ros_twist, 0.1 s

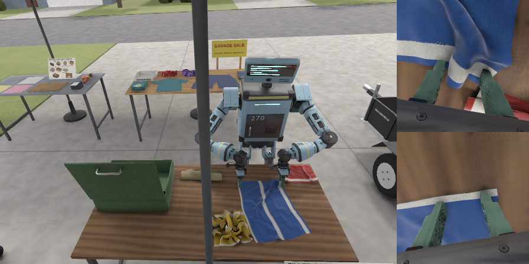R 403 -194 20, 21 2 -98, -98 -1 -21, 46. L 395 92 20, 21 1 -98, -98 1 -21, 46. Base. Camera 1601 -368 1265, -83 -6 -56, -5 100 -5

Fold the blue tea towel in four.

right_twist: {linear: {x: -0.020, y: -0.009, z: -0.007}, angular: {x: 0.00, y: 0.00, z: 0.00}}
right_gripper: {position: 0.046}
left_twist: {linear: {x: -0.017, y: -0.006, z: 0.000}, angular: {x: 0.00, y: 0.00, z: 0.00}}
left_gripper: {position: 0.046}
cmd_vel: {linear: {x: 0.000, y: 0.000}, angular: {z: 0.00}}
